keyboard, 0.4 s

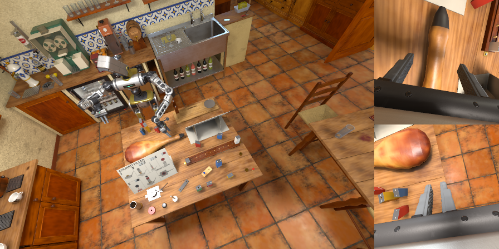R -911 1087 799, 16 87 -47, -95 1 -31, 16. L -360 1294 752, 43 88 -21, 23 -33 -91, 85. Base. Camera 1421, -12 83 54, 99 14 0

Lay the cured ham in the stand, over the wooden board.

L> d1 f15 s4 k2 q5 l1
